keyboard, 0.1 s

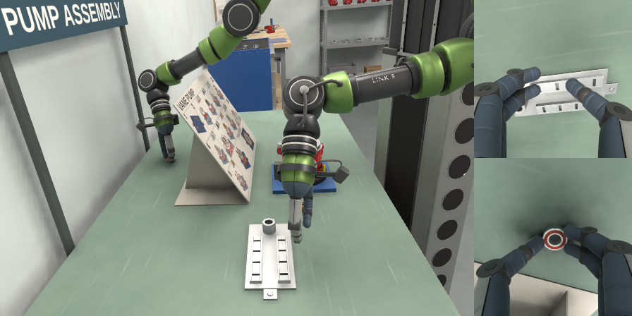R -257 449 1045, 0 100 0, -36 0 93, 23, tips 0 -19 146, 12 21 146, -12 20 146. L 82 403 551, 0 100 0, -30 0 -95, 30, tips 0 24 146, 12 -23 146, -12 -22 146. Base. Camera 1319, -4 41 91, 100 9 0

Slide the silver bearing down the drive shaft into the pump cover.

R> x3 thumb 0 -2 0 index 0 -2 0 middle 0 2 -1
